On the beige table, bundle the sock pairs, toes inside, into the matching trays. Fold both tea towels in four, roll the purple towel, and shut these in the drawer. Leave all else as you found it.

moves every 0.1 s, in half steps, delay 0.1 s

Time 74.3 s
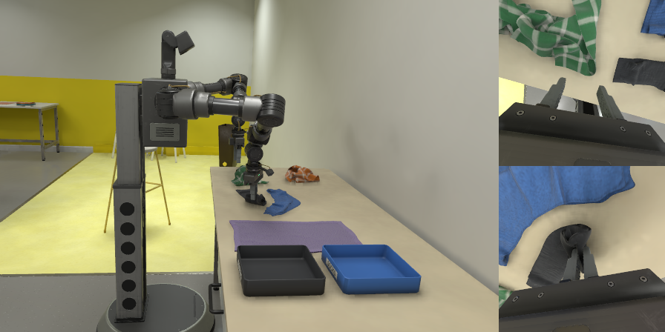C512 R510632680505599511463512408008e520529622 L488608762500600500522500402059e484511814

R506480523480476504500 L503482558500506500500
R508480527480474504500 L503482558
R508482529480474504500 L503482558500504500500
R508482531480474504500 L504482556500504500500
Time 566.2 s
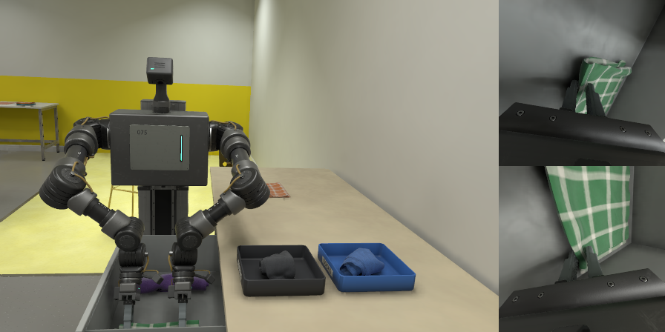C512 R418683510507584446510446417017e367583532 L457683514506584446510446417017e502583551

R497498538 L495500538
R497498534 L495500534
R496498530 L496498530e494502499
R496498528 L496498528
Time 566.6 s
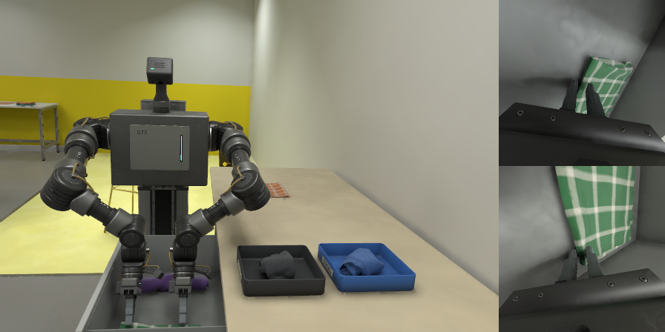C512 R417683517507584446510445417017e367585532 L456683521506584446510446417017e503585552

R497496526502502500503 L497494526500500500503
R497484524506500503500 L497484524504500501500
R497468522510500503504 L499468522510500501500
R500450518512500502500 L500450518512500500500
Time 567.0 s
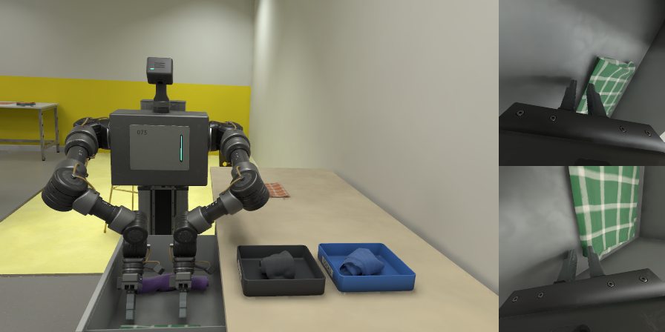C512 R416681522506585448510447416021e368585532 L455681526506585447510447416020e502585552

R498436516514502502505 L498436516514500500507
R499424510516500502500 L497424508516500500500e504432484
R499416504520500503505e490418485 L500416502520500503504e510422489
R500410498522500503500e486402486 L500410498522500503500e515414490
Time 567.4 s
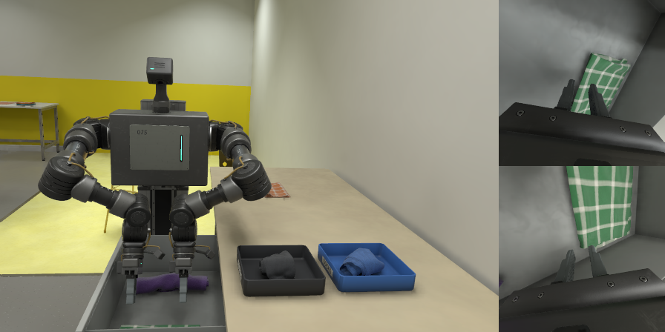C512 R416668524505590456510456411031e367576530 L455668529505590456510456411031e503577550

R501404494522500503504e491386491 L501406496524500503505e517404494
R501400492522500503500e484388496 L501400494524500501500e508400497
R501400492524500503505e480402501 L501400492522500501504e506386503
R502402488524500503500 L502402488522500503500e505396509
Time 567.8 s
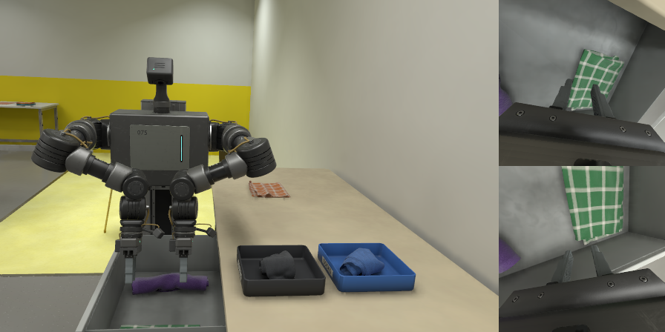C512 R416650523503595470511470405040e364556528 L455650528503595470511470405040e506558549

R503402480524500503503 L500402482524500503504
R503408476524500501500e484420512 L501408476524500503500e504422515
R506416473522502501500e494424515 L504416470524500501500e492426513
R508428471518506500500e504440515 L509426467518506500500e490436513
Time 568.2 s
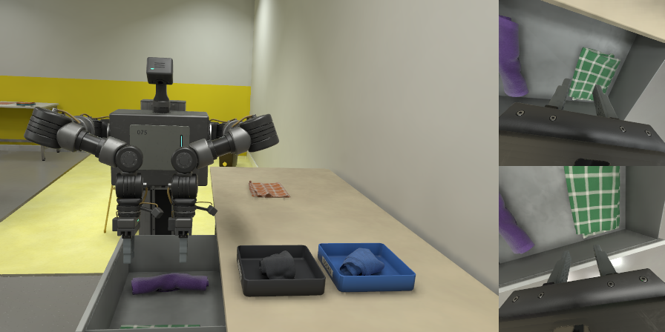C512 R417631520502599485512485402043e360540529 L455631524501599485511485402044e507540551

R512436473512512502504 L513436463512512500504e494448513
R522446475508516501500 L524446459508516501500
R532448474508518501500e540458518 L532448454508518501500
R542456475508518499500e552462519 L541454453508518501500
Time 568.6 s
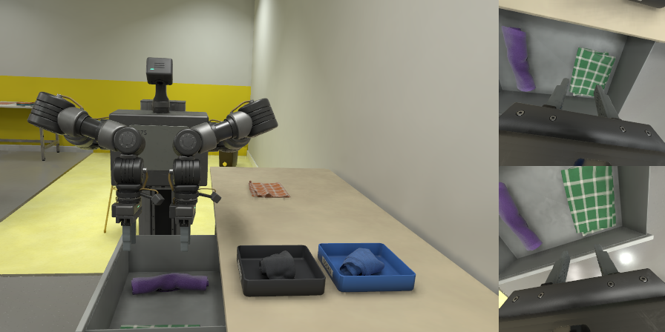C512 R420619514501600493503493400047e362530532 L458619517500600494503494400048e506529553

R548460476506518501505 L547462452506518499504
R553470479506518501500 L553470449506516499500
R555476479506516499500 L553476449506516499500
R538486485504510499500 L537486463
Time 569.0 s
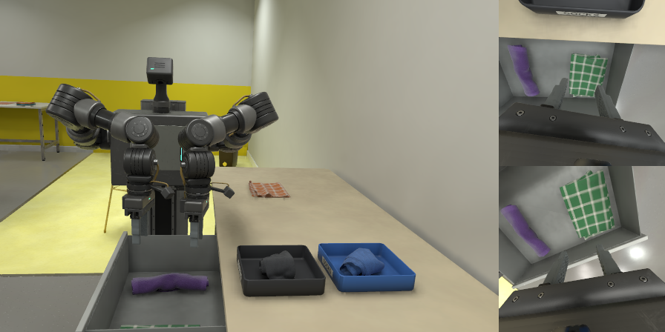C512 R429612510500600499491499400052e373525536 L468611507500600499492499400052e506525555

R517496494502504500500 L516494484
L502498498500502500500
L498498502
hold
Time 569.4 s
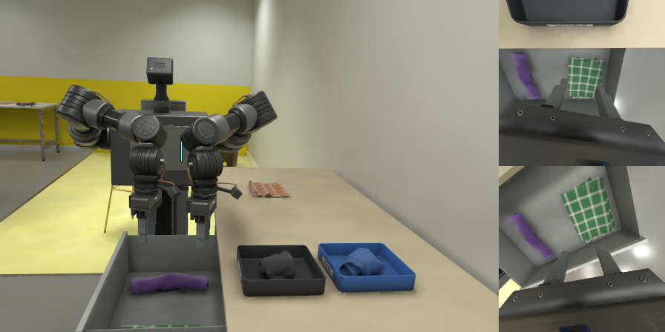C512 R433611509500600500488500401052e380526537 L471610504500600500488500401052e504525554

hold
hold
hold
L498502502
hold
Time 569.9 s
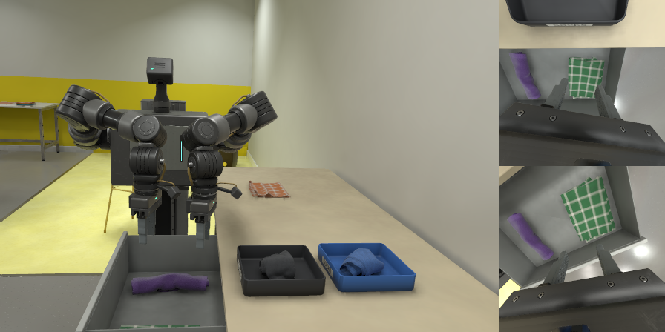C512 R433611509500600500488500401052e379526537 L471610504500600500488500401052e504525554

L500502500
hold
hold
hold
B496500500
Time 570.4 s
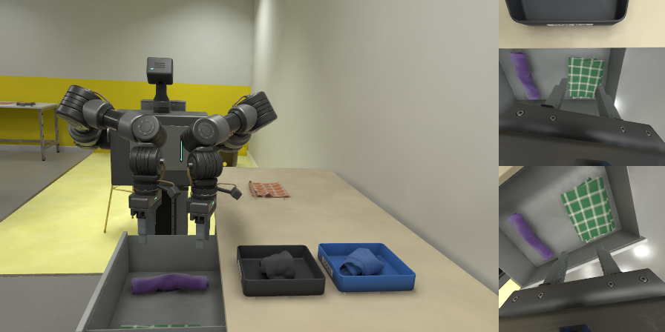C512 R433611509500600500488500401052e379526537 L471611504500600500488500401052e504525554

B483500500
B467500500
B454500499
B451500499
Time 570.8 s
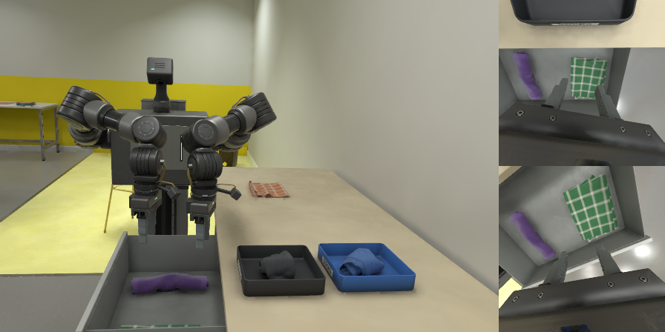C512 R432612513500600501488501401052e378526544 L471612509499600501488501401052e503525561

B455500499
B467500500
B485500500
B498500503
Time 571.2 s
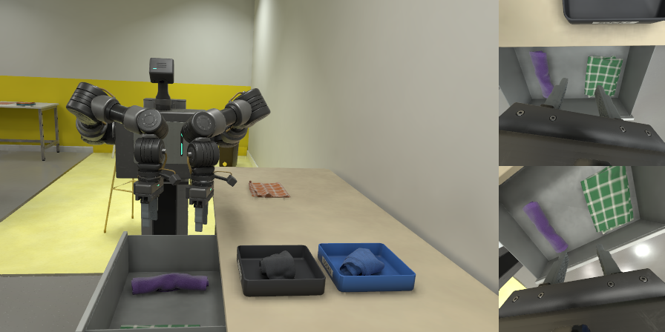C512 R429609535500600499488499401052e376526561 L467609531500600499487499401052e501525579

B502500508
B501500515
B500500522
B500500528
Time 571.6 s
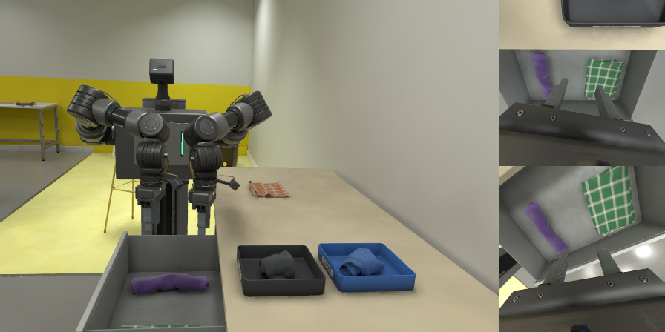C512 R432611533500600501490501401052e378526561 L470611529500600501489500401052e503525581

R502500498 B500500534
L503504496 B500500539
B500500545
R501498504 L503496505500498500500 B500500550
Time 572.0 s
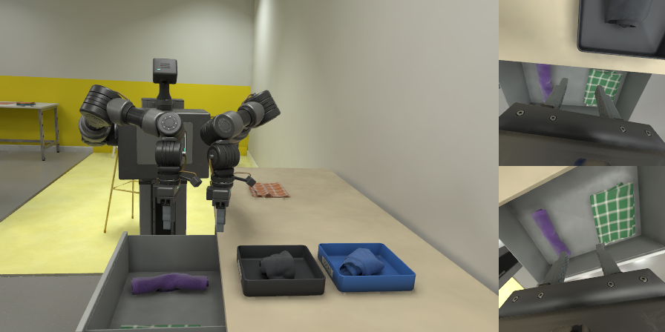C512 R445611536500600500499500400052e389526559 L484611536500600500499500400052e511525590

B500500555
B500500561
B500500565
R502500501 B500500569
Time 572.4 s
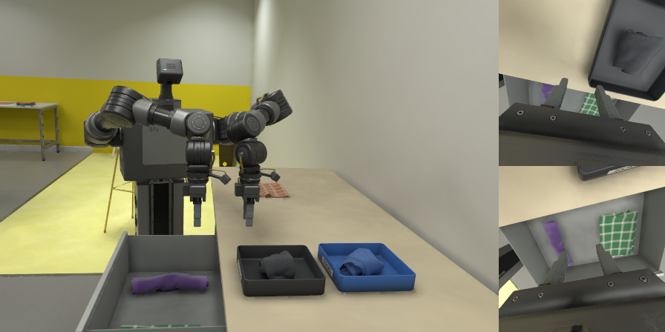C512 R466610544500600500515500401052e407526557 L504610550500600500515500401052e523525607

B500500573
L501500503 B500500577
B500500580
B500500582
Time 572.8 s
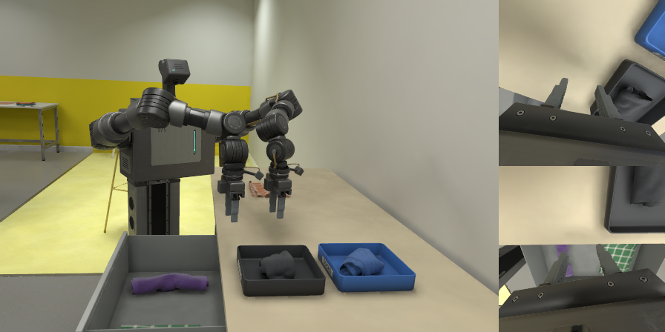C512 R492611558500600500535500406052e432526559 L528611572500600500536500407052e534525631

B500500584
B500500587
L499498501 B500500589
B500500589
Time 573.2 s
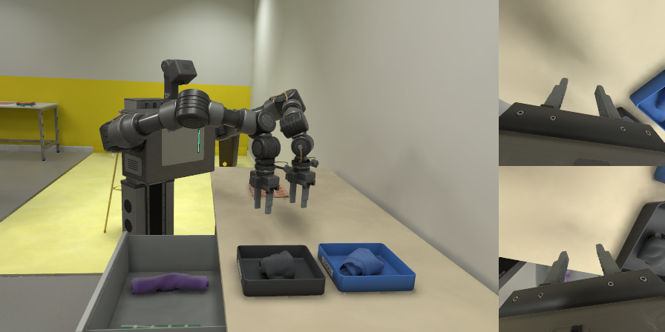C512 R517611581500600500557500418052e459526567 L550611603500600500557500418052e541525663

R501500502 B500500591
B500500589
B500500589
B500500589
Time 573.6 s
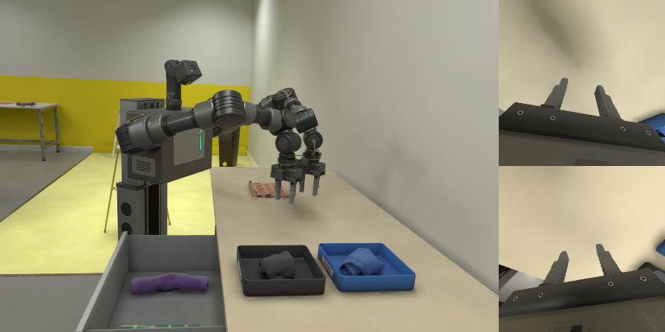C512 R538611612500600500576500435052e485526583 L563611641500600500576500435052e539525696

B500500588
R498498501 B500500585
B500500583
B500500581
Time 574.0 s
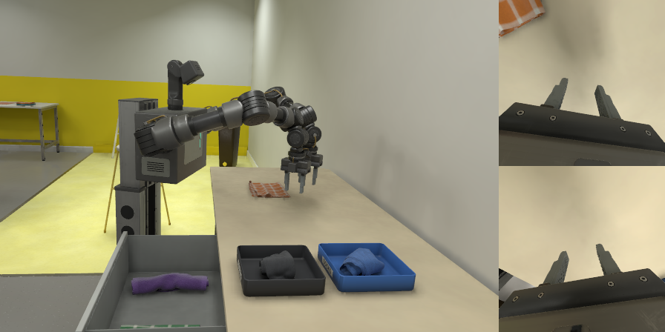C512 R549611645500600500590500456052e505526604 L566611680500600500590500457052e530525728

B500500578
R500500498 B500500575
B500500571
B500500566
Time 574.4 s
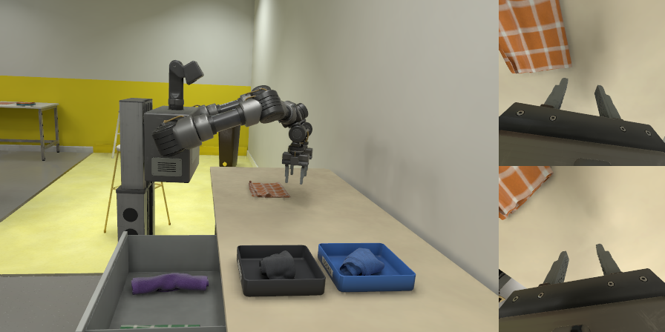C512 R552611677500600500598500478052e518526627 L561611715500600500598500478052e514525753

B500500562
B500500558
L500500498 B500500553
L500500498 B500500547
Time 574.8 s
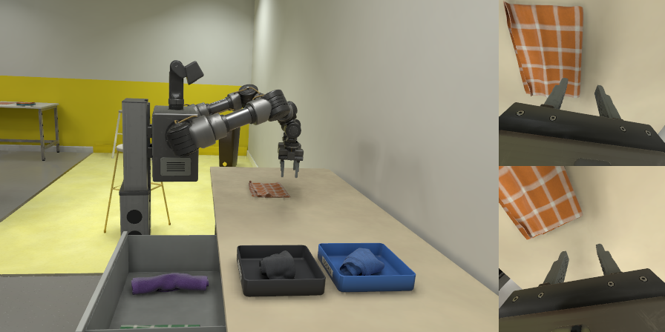C512 R549611703500600500600500496052e525526648 L550611742500600500600500496052e498525771

R499500498 B500500541
B500500536
L501498498 B500500529
R501498498 B500500524
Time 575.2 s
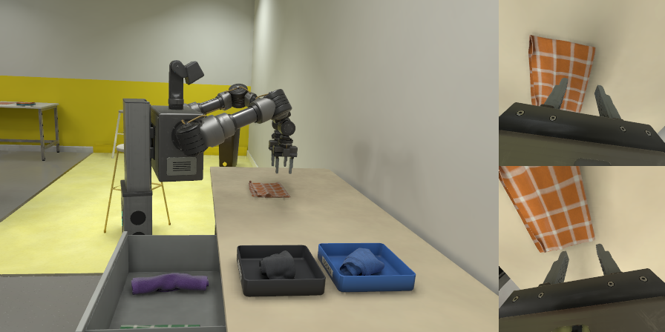C512 R544611720500600500600500508052e527526662 L541611759500600500600500509052e485525781

B500500518
R501500496 L501500496 B500500511
B500500505
hold
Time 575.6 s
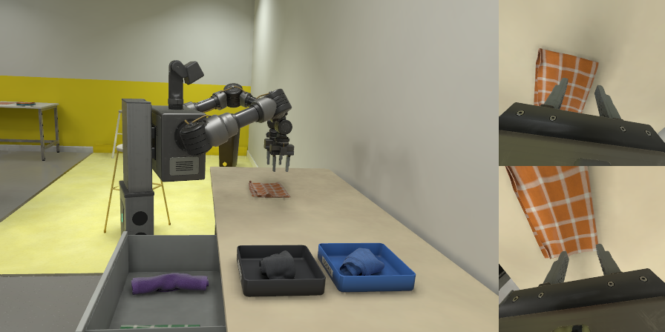C512 R541611727500600500599500514052e528526668 L536611765500600499599500514052e479525784

hold
hold
hold
R509532495499500502500 L510532496
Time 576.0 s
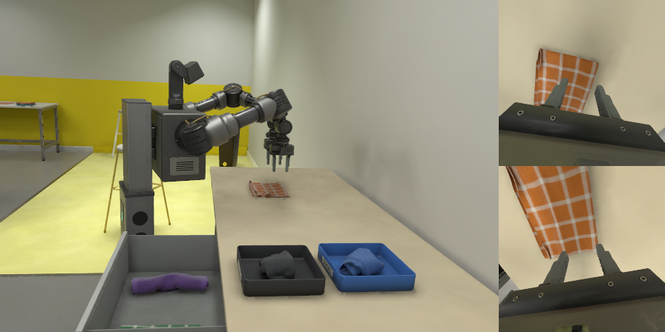C512 R541611727500600500599500514052e528526668 L536611765500600500599500515052e479525784

R520562489 L521562491499502502500
R528582486500502504500 L527584487500502504500
R529576488500502504497 L526576489500502504500
R520568489500502504500 L519568491500502504500
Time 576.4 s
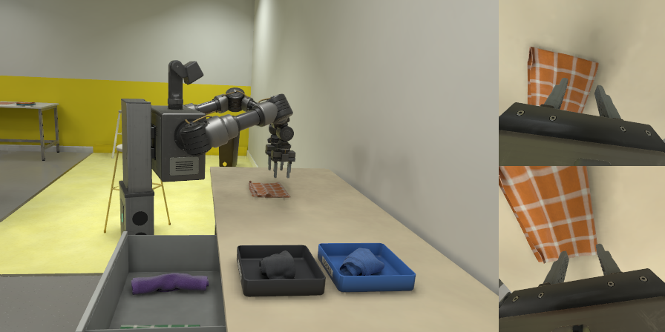C512 R544620725499600500599501514052e530532668 L539620764499600499599501514052e483532781

R512556492 L514556493
R507546494499502502500 L509548493499502502500
R505540498 L506540496501502503500
R503536499 L503534497
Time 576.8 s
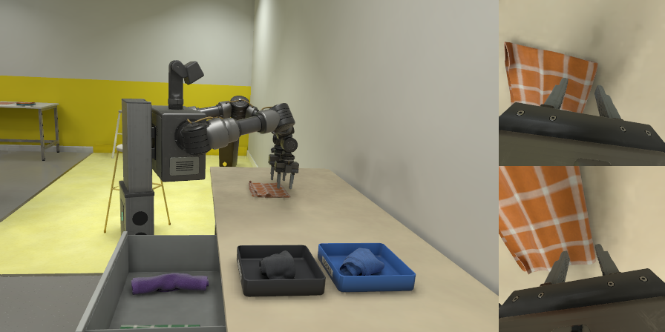C512 R548632723496600499599504512049e533541668 L542632763496600499599504513052e488541776

R503530499499500502500 L502528501
R500520500 L499522502
R497514501500500500494 L498516499500500500492
R496508500 L496508498
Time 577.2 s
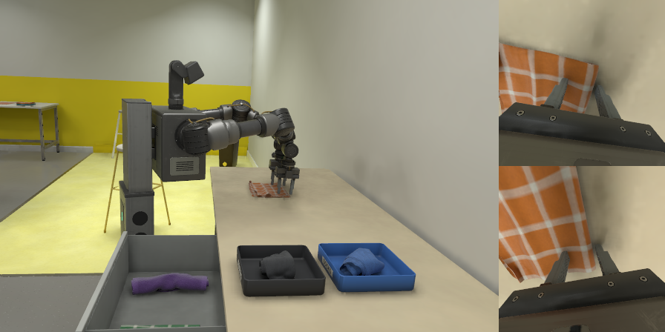C512 R548638723494600499599506512049e533545670 L543638762495600500599505512052e489546774

R494504498502500501488 L494504498500500500490
R494504498 L494504500
R494504498500500500492 L494504500498500499492
R492504499 L491504501
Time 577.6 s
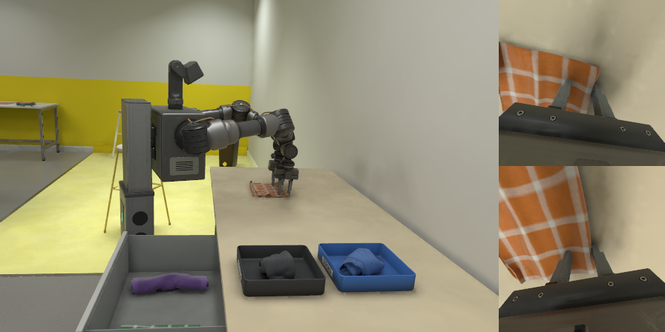C512 R547639723494600500599506512038e533546669 L542639762495600500599505512038e489546775

R494504500498500499495 L491504501500500500494
R492504499500500500500 L491504501
R492504499500500500493 L493504501500500500493
R493504497 L493504501
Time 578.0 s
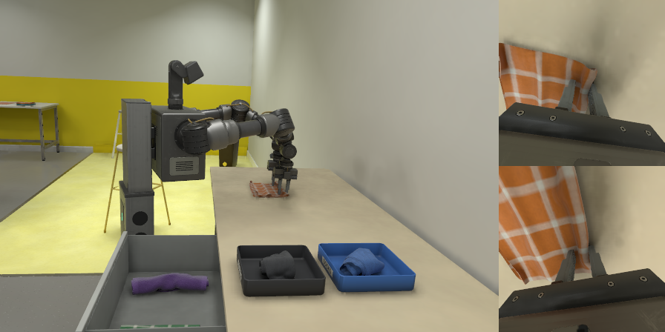C512 R546639723495600499599505512025e533545669 L541639762495600499599505512025e488545777

R494504500498500499494 L491506501500500500494
R492504499 L491506501
R492504499500500500493 L491506501500498500493
R490504498500500500493 L489506500499500502493
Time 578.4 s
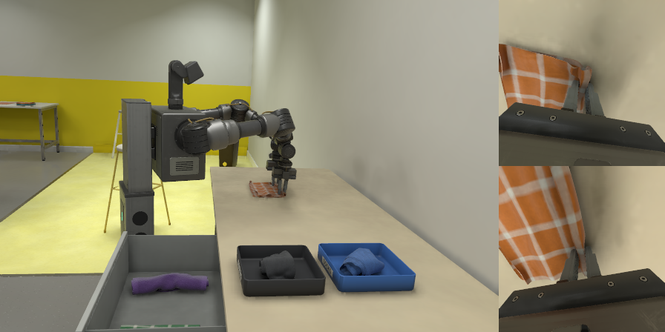C512 R544638723495600499599505512014e533545668 L539638762495600499599505512014e488545779

R490506498500500500494 L488506502499500502494
R492504499500500500494 L491506501501500503494
L495506502502500501494
hold
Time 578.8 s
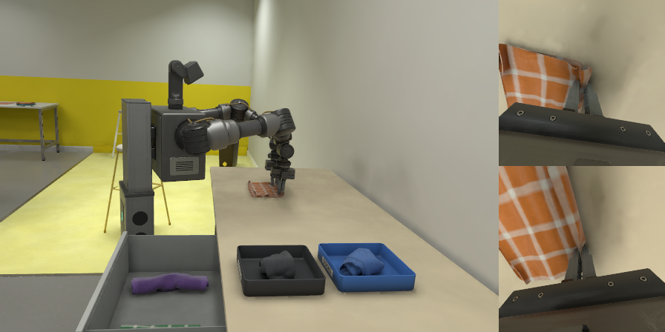C512 R543638723495600500599505512004e534545667 L538638761495600499599505512010e487545780

R501506498 L499506502500500500500
hold
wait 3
R499494497498500499500 L497496503
R496484498 L495486502501498498500
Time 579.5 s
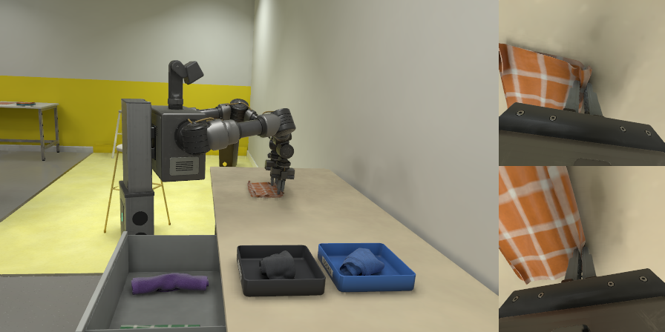C512 R542638723495600500599505512004e534545667 L538638761495600499599505512010e487544780

R494472498499498497500 L495474502501498498495e489472511
R492466499 L492464499499498497495
R490458498502498496500 L488456497499498497500
R488452497501496498500 L484452496501496498500
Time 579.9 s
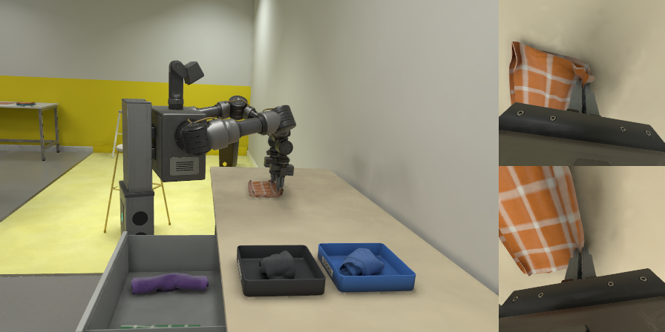C512 R541633723496600499599504513004e534541667 L536633761497600499599503513003e485540782

R483448495501496498500 L480448496501496498500
R479444493499496497500 L474444494501496498500
R475438492499496497500 L469440491501496498490
R473436491501494498500 L465438490501496498500
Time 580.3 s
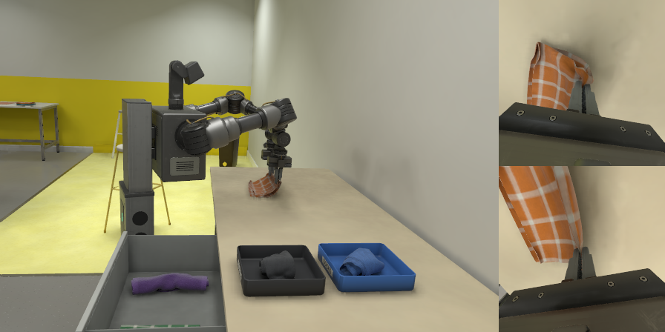C512 R538623722498600500599502516004e533534664 L532623761498600500599502516003e481533786

R474438489501494498500 L464438487501496498500
R475440487501494498500e485444483 L466438488501494498500e469444511
R473442487501492498500e480436485 L465442485500492500500e469438502
R472442484500490500500e479440483 L462444482500488500500e471444503
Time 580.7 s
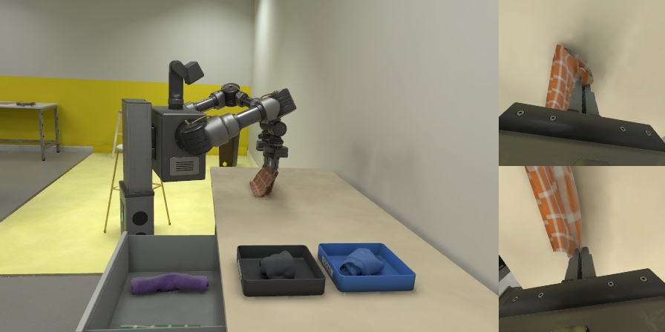C512 R533611720500600500598500519004e532525661 L526611758500600500598500519003e476525789

R472444480500488500500 L458444476500488500500e472456504
R475446477500488500500 L459444474500488500500e472452499
R474446474499488502500 L457446469499488502500e471444492
R474446470499488502500 L454446464499486502500e472448490
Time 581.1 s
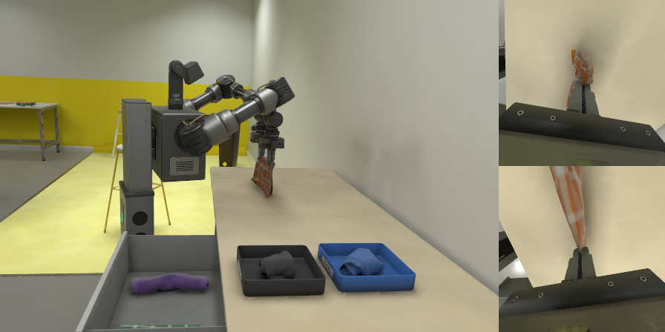C512 R528600716500600500596500527004e529514656 L518600754501600500596499527003e470514789

R471446466500486500500 L452446460500486500500e473458493
R473450467498488499500 L453450463500488500500e476466496
R481466479498492499500 L469468476499492502500
L487486490
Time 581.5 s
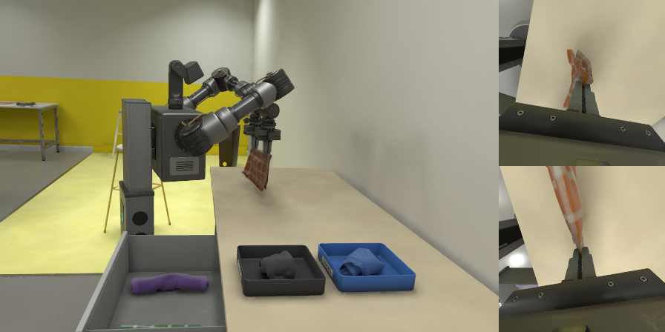C512 R523590709500600500594500535004e527506649 L509590746501600500594499535003e465505788

hold
L504502502500500500500
hold
hold
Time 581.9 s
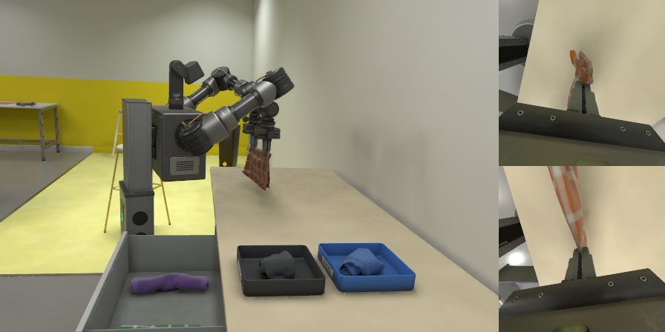C512 R522589709500600500593500536004e526505649 L508589746500600500593500536003e464504788

hold
hold
hold
hold
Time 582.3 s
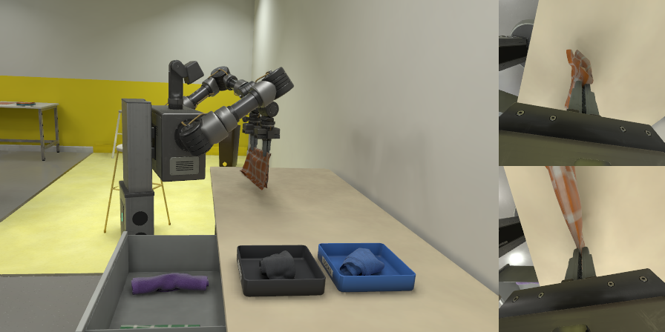C512 R522589709500600500593500536004e526505649 L508589746500600500593500536003e464504788

hold
hold
hold
hold
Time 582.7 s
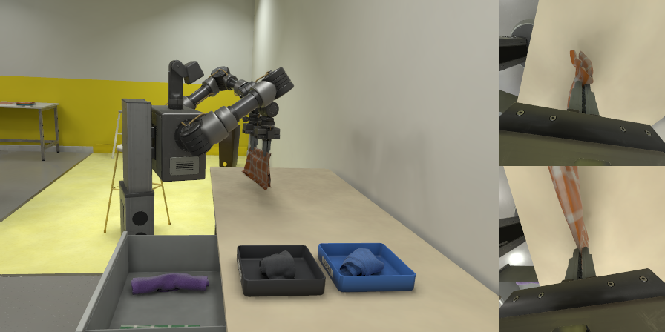C512 R522589709500600500593500536004e526505649 L508589746500600500593500536003e464504788

hold
hold
hold
hold
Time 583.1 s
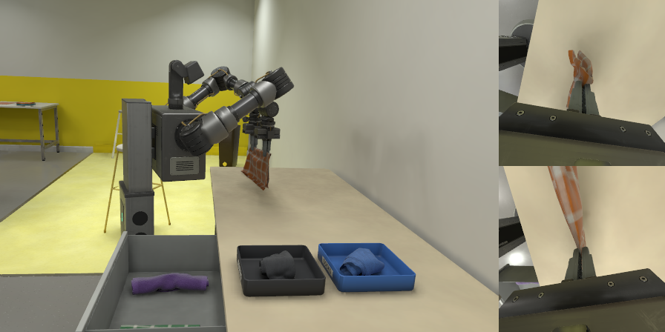C512 R522589709500600500593500536004e526505649 L508589746500600500593500536003e464504788

hold
hold
hold
hold
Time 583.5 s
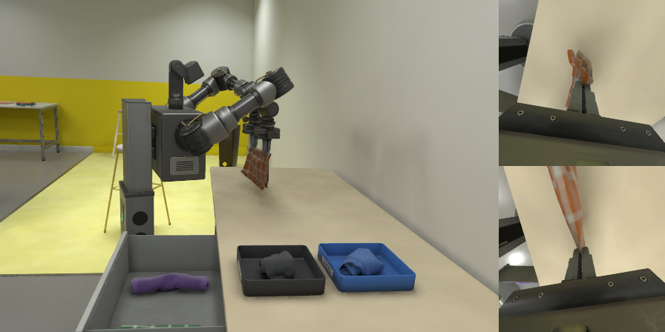C512 R522589709500600500593500536004e526505649 L508589746500600500593500536003e464504788

hold
hold
hold
hold
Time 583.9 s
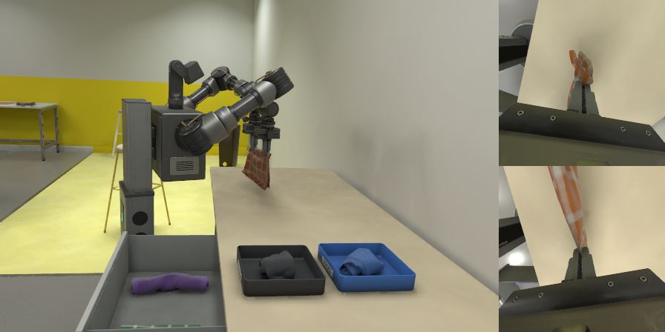C512 R522589709500600500593500536004e526505649 L508589746500600500593500536003e464504788

hold
hold
hold
B500500498
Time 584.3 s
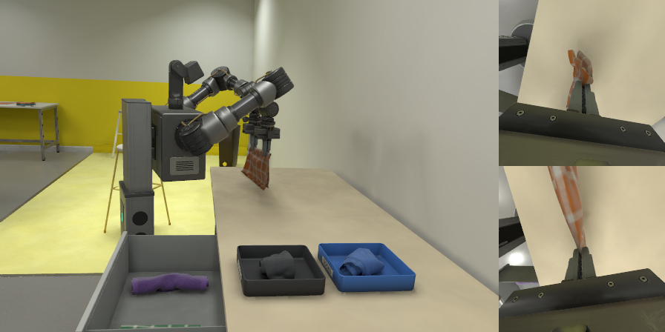C512 R522589709500600500593500536004e526505649 L508589746500600500593500536003e464504788

B500500493
B500500486
B500500479
R501500496 B500500473
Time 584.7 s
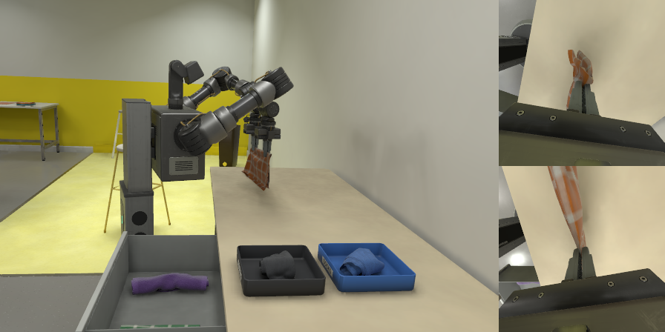C512 R523589707500600500594500533004e526505647 L510589744500600500594500533003e466504787

B500500467
L501500498 B500500461
B500500455
B500500450
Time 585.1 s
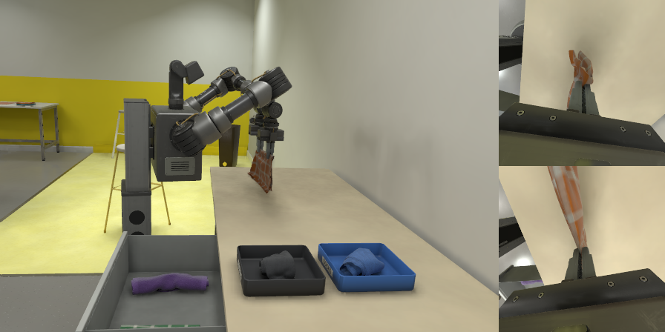C512 R526589695500600500597500524004e523505636 L517589733500600500597500524003e476504781

B500500446
B500500441
R498498498 L498498498 B500500436
B500500432
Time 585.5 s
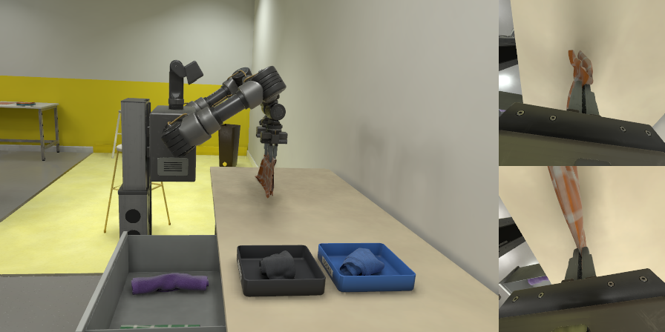C512 R528589676500600500600500508004e516505619 L525589715500600500600500508003e492504770

B500500428
R500500498 L500500498 B500500424
B500500421
B500500417
